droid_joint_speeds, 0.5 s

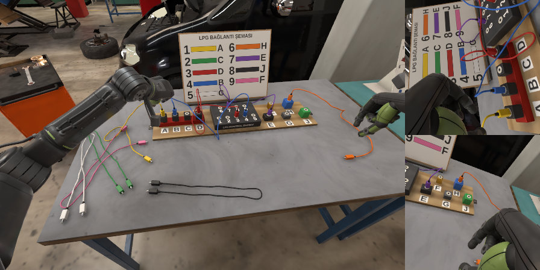R joints 103 81 -93 106 79 -64 41, 494 -396 1037, 3 17 -98, 98 -17 0, 12, tips 15 28 124, 15 66 125, 6 44 74, -10 40 66, -21 39 60. L joints 63 37 -54 94 37 -67 -15, 643 198 986, 48 41 -77, -66 75 -1, 11, tips 15 -28 124, 15 -66 125, 6 -43 74, -10 -40 66, -22 -39 60. Torso joints 405. Base. Head 4 45. Camera 104 4 1376, 70 5 -71, 7 -100 0

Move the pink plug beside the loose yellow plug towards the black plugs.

[0.00, 0.00, 0.00, 0.00, 0.00, 0.00, 0.00, 0.88, 0.000, 0.000, 0.000, 0.000, 0.000, 0.000, 0.000, 0.000, 0.000, 0.000, 0.000, 0.000, 0.000, 0.000, 0.000, -0.03, 0.02, 0.19, -0.16, 0.27, -0.25, 0.33, 0.88, 0.000, 0.000, 0.000, 0.000, 0.000, 0.000, 0.000, 0.000, 0.000, 0.000, 0.000, 0.000, 0.000, 0.000, 0.000, 0.000, 0.000, 0.000, 0.000, 0.00, 0.00]
